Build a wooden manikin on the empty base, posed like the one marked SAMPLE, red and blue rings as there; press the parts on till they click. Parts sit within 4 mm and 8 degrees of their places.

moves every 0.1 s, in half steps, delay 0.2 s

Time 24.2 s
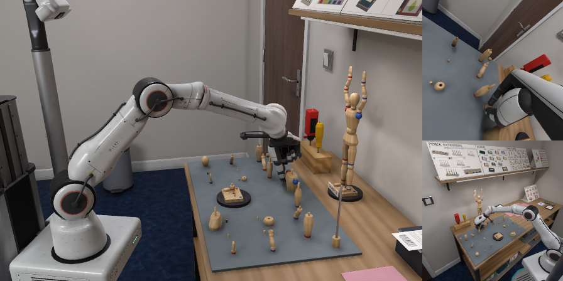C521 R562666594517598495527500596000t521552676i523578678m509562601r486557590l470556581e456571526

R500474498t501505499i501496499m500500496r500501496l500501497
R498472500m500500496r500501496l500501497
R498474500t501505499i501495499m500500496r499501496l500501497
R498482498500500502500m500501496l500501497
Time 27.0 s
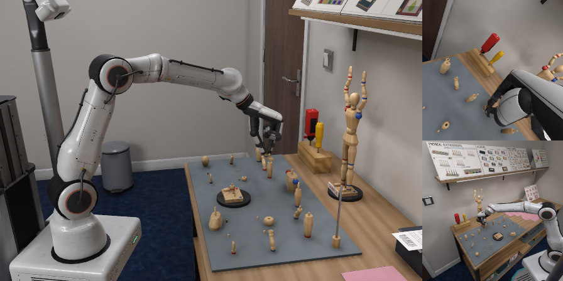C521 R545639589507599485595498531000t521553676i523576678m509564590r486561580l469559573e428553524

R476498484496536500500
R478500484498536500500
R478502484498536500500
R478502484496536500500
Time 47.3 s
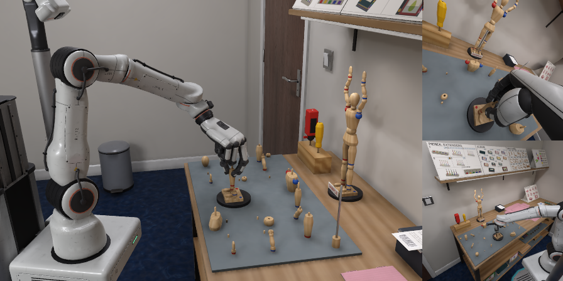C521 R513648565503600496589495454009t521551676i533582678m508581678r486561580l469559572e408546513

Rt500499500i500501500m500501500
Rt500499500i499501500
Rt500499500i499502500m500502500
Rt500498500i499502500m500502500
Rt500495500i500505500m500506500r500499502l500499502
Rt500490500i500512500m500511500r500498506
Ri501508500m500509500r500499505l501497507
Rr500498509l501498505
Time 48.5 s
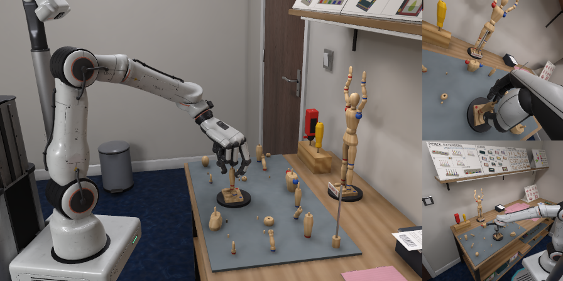C521 R513648565503600496589495454035t521539676i534595678m508595678r486557590l470556579e408546513

Rl500501502
hold
R500492498l500501502
R498482498
R498466498
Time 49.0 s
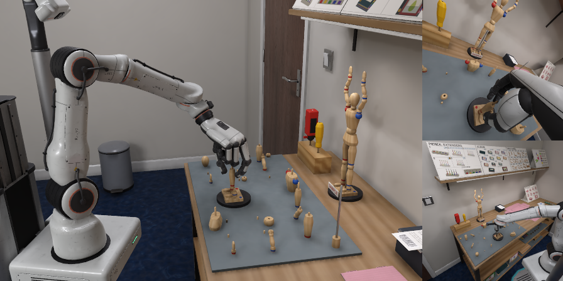C521 R513648565503600496589495454035t521538676i534595678m508595678r486557594l470555584e408546513

R498452498
R502448498
R502452496
R514462492
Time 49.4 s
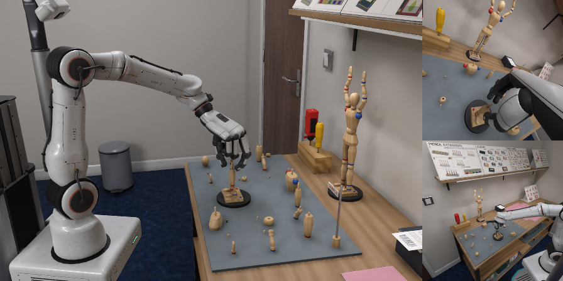C521 R513639565504600496589495454035t521538676i534595678m508595678r486557594l469556585e407546511

R532470486500500502500
R554478478
R572486471
R586494465502500500500
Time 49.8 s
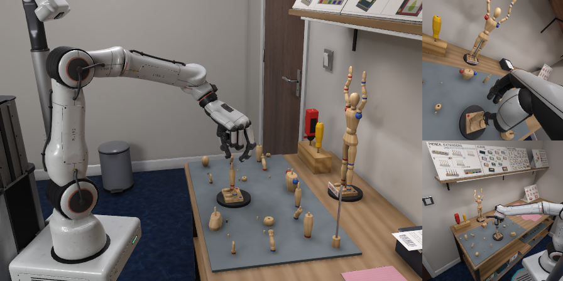C521 R518632563502600496589496454035t521538676i534595678m508595678r486557594l469556585e407546510

R592500463
R594506461502500500500
R596510461
R592514461502502498500
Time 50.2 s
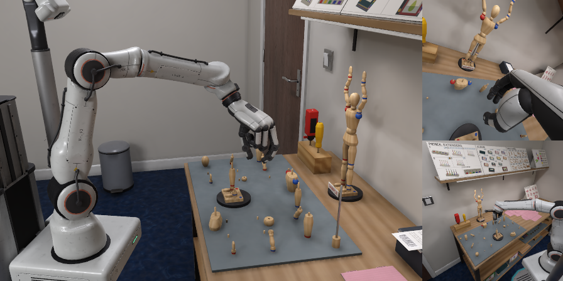C521 R537631556501600497589498454035t521538676i534595678m508595678r486557594l469556585e416548514

R586516465504502498500
R576520469
R564524473
R546528480
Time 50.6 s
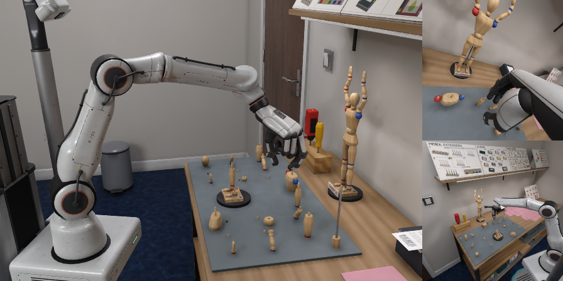C521 R557635549499600499589501454035t521538676i534595678m508595678r486557594l469556585e431553518

R530530488
R514528492500500498500
R504522498
R498512500
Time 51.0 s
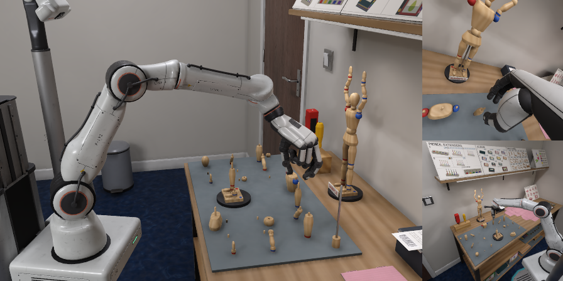C521 R566641545499600499589500454035t521538676i534595678m508595678r486557594l469556585e440557519

hold
hold
R498498498
hold
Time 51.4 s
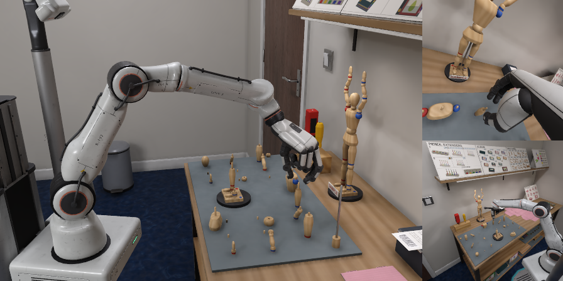C521 R567644545499600499589500454035t521538676i534595678m508595678r486557594l469556585e441558519

R498502498
R498508500
R498518500
R498528500502498498500
R496536500
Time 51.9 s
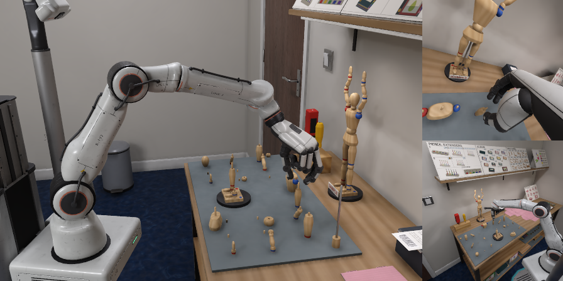C521 R567645545500600499589500454035t521538676i534595678m508595678r486557594l469556585e441558519

R496538498
R498534498
R498528498
R498518500
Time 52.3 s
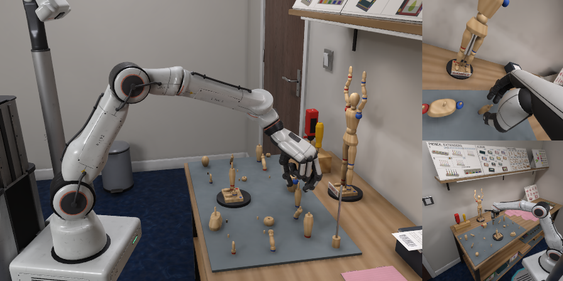C521 R567653545500600500589500454035t521538676i534595678m508595678r486557594l469556585e442559519

R498510498
R498504498
hold
hold
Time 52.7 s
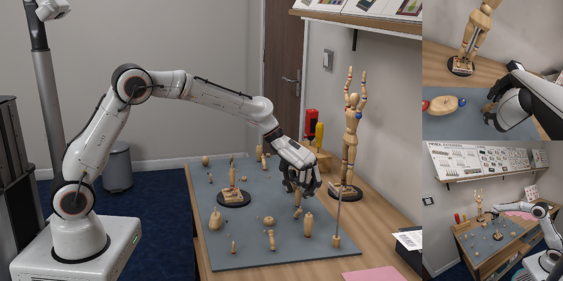C521 R567658545500600500589500454035t521538676i534595678m508595678r486557594l469556585e443560520

Rt500502500i500497500m500497500
Rt500505500i500495500m500495500
Ri500495500m500495500
Rt500504500i500495500m500495500
Rt500504500i500495500m500495500
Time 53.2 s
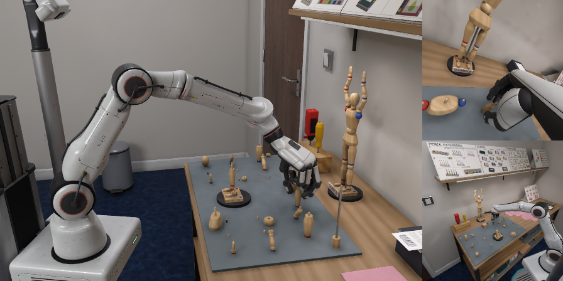C521 R567658545500600500589500454028t521542676i534591678m508591678r486557594l469556585e443560520

Rt500504500i500495500m500495500
Rt500504500i500495500m500495500
Rt500504500i500495500m501495500
Rt500504500i500495500m501494500
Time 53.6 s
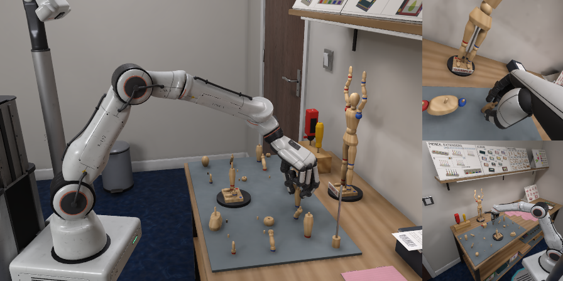C521 R567658545500600500589500454016t521547676i534585678m508585678r486557594l469556585e443560520

Rt500499500m500500499
Rt501511497i499495498m499495497r500500498l501500498
Rt502523492i498491496m499490495r500500496l501501496
Rt502524492r500500496
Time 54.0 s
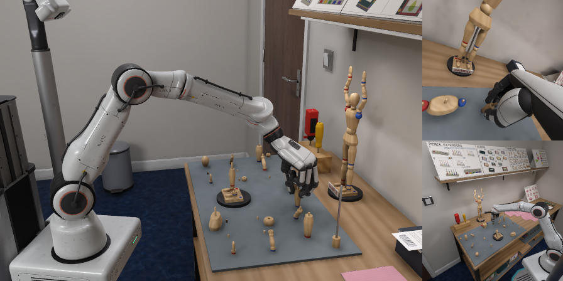C521 R567658545500600500589500454013t521547677i534580678m509582678r486557594l469556585e443560520

R498494498t502520493r500500496l501501496
R498490498i497490497m499490496r500500496l501501497
R498482500r500500496l501501497
R498476500r500501496l500501497
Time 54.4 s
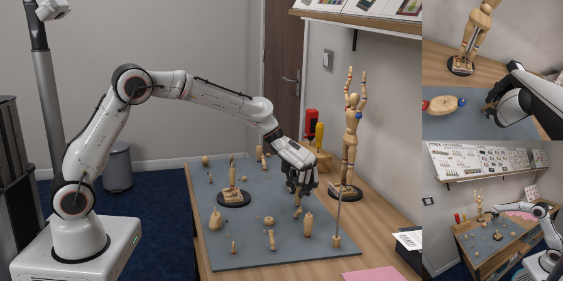C521 R567658545500600500589500454009t522550676i534580678m509581678r486557588l470557580e443560520

R496474498
R496474498i498489496r499501496l500501497
R498478498
R500484500r499501497l500501497
